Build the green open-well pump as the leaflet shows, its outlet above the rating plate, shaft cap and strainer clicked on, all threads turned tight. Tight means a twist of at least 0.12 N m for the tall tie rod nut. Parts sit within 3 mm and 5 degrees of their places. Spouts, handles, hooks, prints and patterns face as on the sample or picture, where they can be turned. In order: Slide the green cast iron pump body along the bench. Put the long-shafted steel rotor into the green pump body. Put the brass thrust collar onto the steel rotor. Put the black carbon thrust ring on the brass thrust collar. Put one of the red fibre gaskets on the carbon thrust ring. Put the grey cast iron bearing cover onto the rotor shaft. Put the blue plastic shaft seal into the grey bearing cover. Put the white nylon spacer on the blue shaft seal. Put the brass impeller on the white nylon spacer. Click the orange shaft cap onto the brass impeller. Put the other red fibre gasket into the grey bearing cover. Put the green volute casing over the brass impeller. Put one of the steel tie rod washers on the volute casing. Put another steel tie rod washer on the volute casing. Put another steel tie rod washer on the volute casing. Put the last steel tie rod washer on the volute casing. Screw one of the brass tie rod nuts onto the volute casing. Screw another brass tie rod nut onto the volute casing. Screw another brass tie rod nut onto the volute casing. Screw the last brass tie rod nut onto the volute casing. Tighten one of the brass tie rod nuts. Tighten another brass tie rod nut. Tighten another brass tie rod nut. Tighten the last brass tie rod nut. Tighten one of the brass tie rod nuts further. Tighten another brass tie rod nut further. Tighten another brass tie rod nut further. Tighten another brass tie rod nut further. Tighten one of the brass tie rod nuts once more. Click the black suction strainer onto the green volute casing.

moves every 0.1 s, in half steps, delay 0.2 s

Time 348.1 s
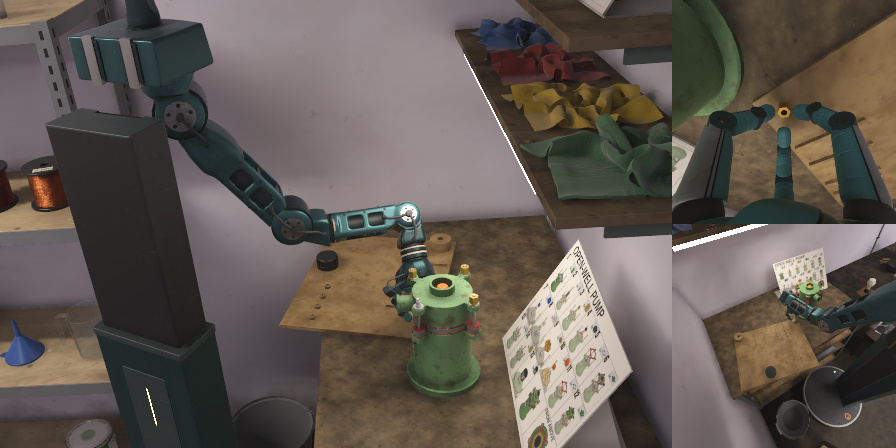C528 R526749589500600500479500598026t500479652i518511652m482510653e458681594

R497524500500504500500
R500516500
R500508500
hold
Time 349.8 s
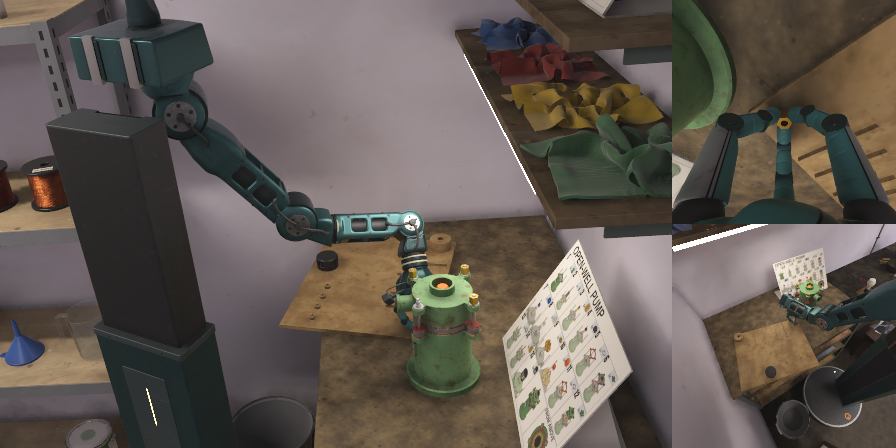C528 R526755589499600500483500599011t500487651i512507652m488507652e461679594

R497426503500496500500
R497408503500492500500
R497398503499488501500
R494394500499486501500
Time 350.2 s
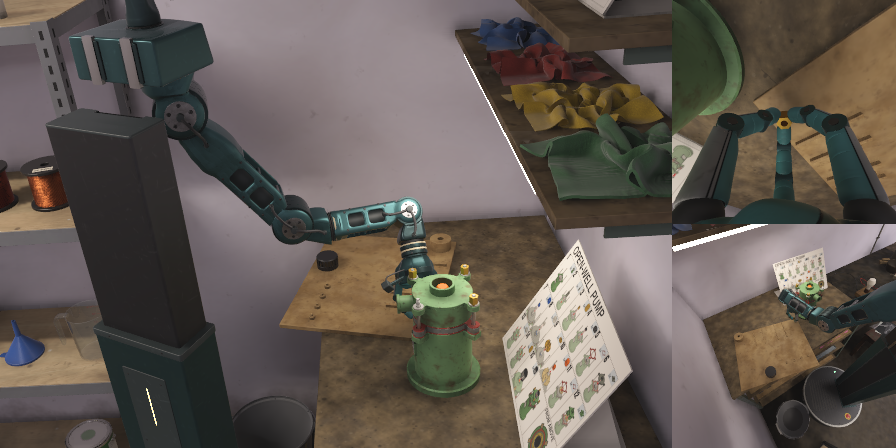C528 R526744589500600500482500598011t500487652i512507652m488507652e458681594

R494392494500484500500
R494394486500482500500
R493396476499480501500
R493402465499478501500
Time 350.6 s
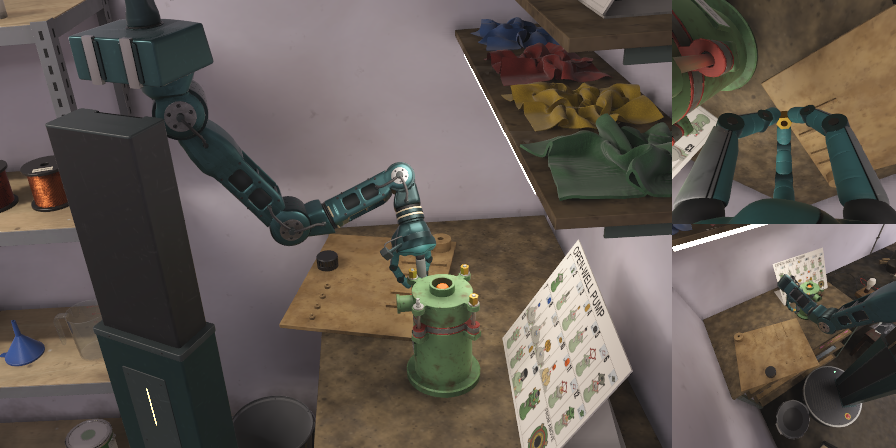C528 R525722589500600499472501596011t500487652i512507652m488507652e457682594

R493406453500478500500
R494416438501478501500
R494428424500478503500
R495444411499478501500
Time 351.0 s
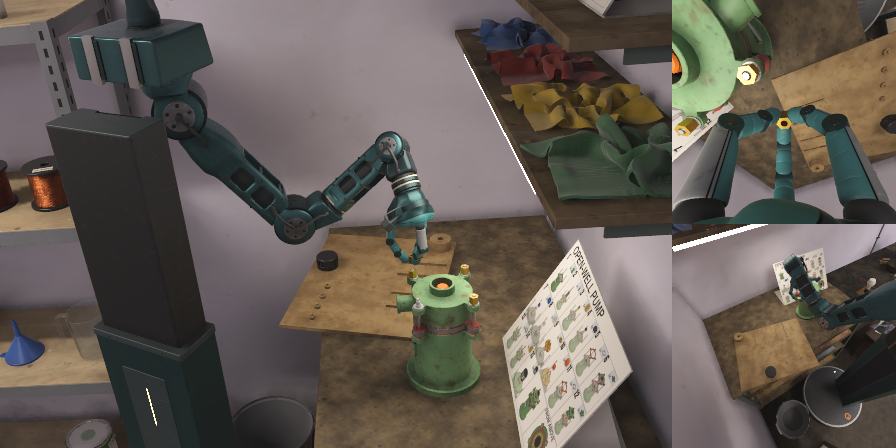C528 R524701582500600499458501591011t500487652i512507652m488507652e461680591

R495458402500480500500
R495474397500482500500
R495486397500484500500
R498502402500488500500
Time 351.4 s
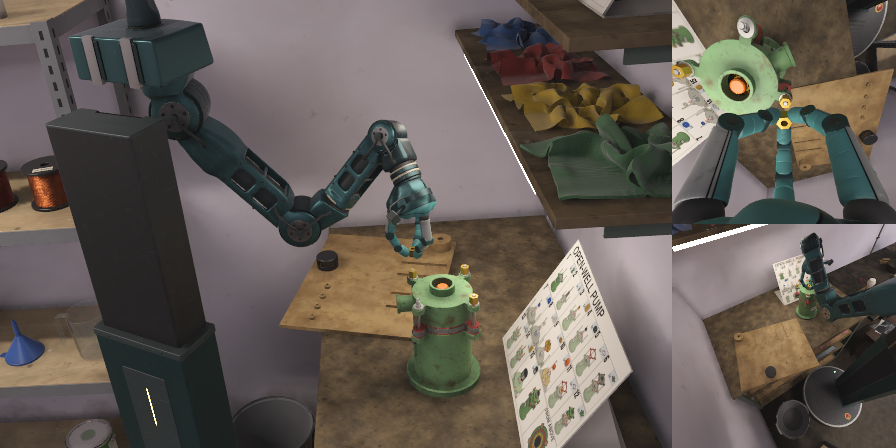C528 R523689564500600499445500583011t500487652i512507652m488507652e465677582

R500512415500492500500
R498522442500494500500
R498526470
R499518490
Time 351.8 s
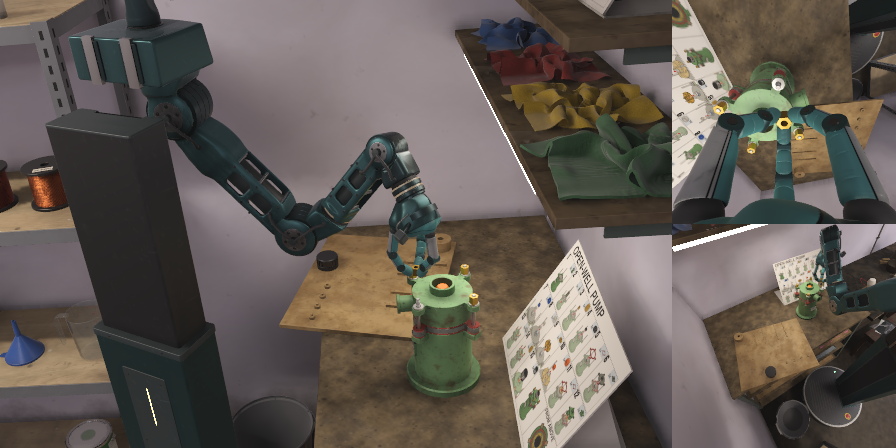C528 R523689542499600500437499577011t500487652i512507652m488507652e464676569

hold
hold
hold
hold
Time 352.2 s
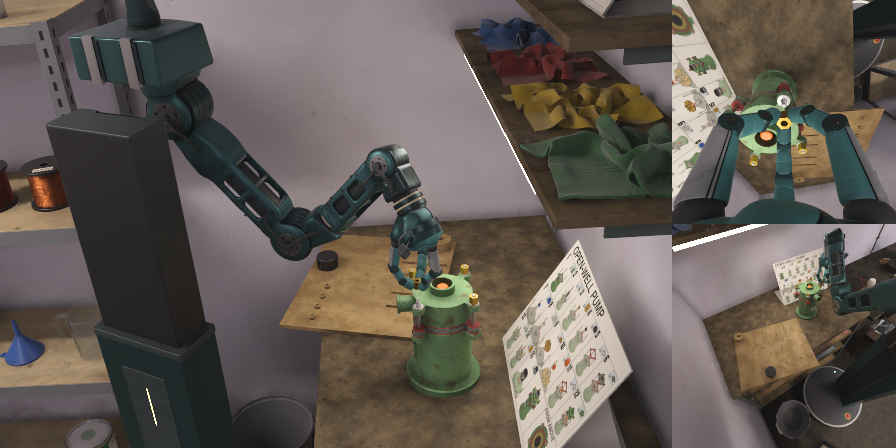C528 R522692540499600500436500577011t500487652i512507652m488507652e463676569

hold
hold
R500502500
R500508500
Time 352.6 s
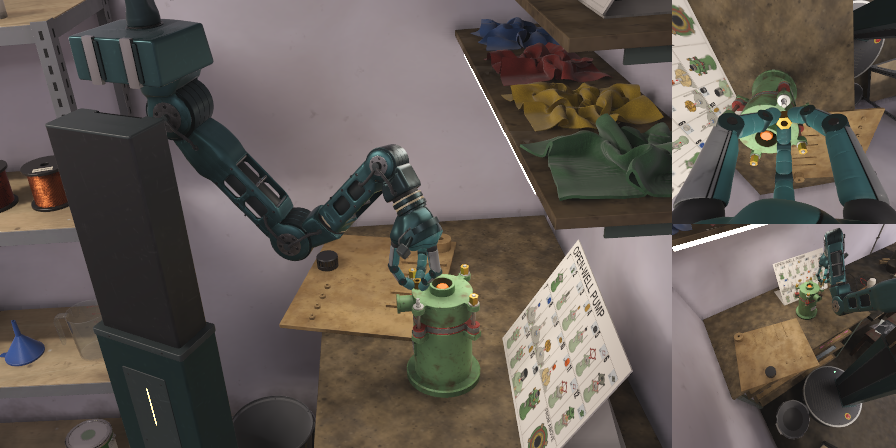C528 R522692540500600500436500577011t500487652i512507652m488507652e463676569

R500510500499500499500
R500510500
R500510500
R499512499499500501500
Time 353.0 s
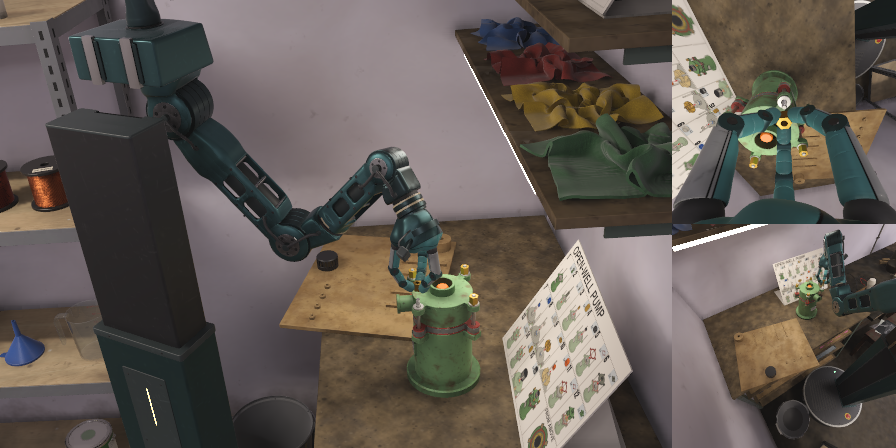C528 R523693540500600499436501577011t500487652i512507652m488507652e462677569

R499512499
R500510500
R500510500
R500510500
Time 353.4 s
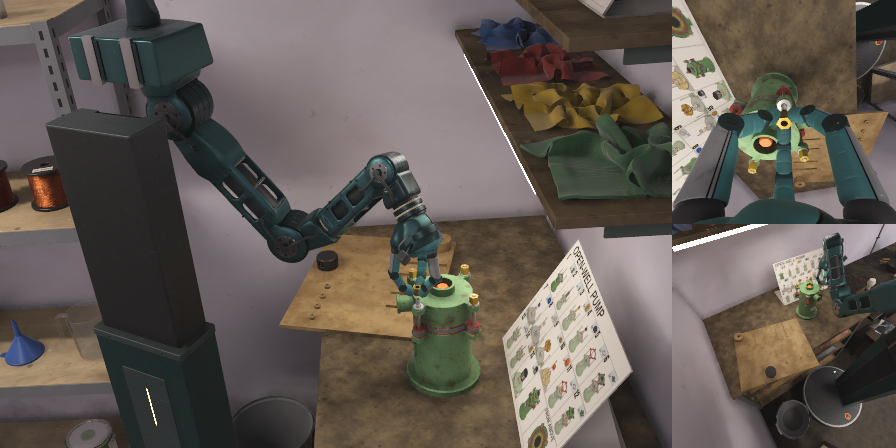C528 R522696540499600499436501577011t500487652i512507652m488507652e461678570

R499510501
R499510501
R500508500
R500506500
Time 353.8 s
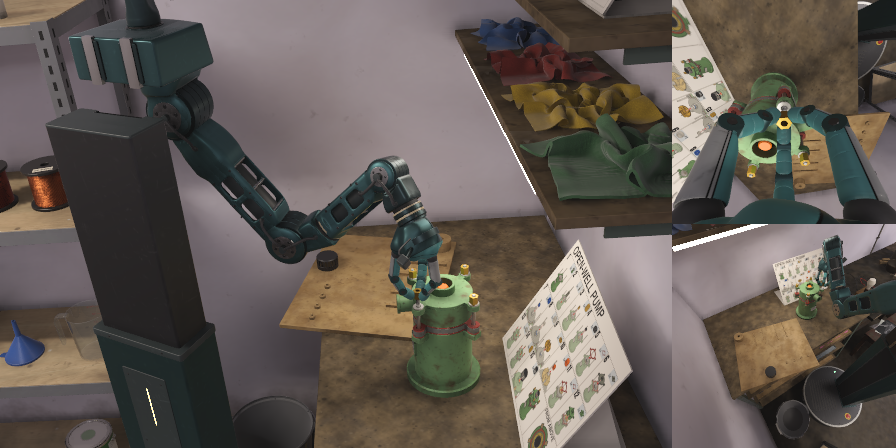C528 R522698540499600499436501577011t500487652i512507652m488507652e460679570

R500506500
R500508500
R500508500
R500510500i488492493m511493494
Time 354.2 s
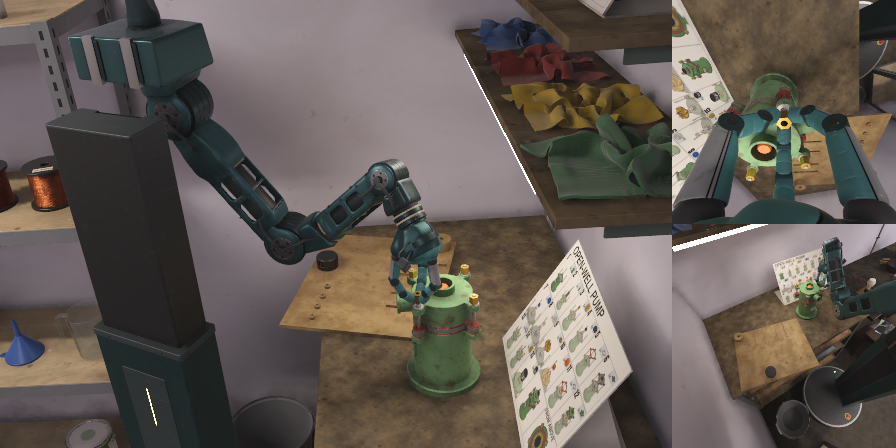C528 R522699540500600499436501577011t500487652i512507652m488507652e460679570

R500510500
R500512500
hold
R500504500
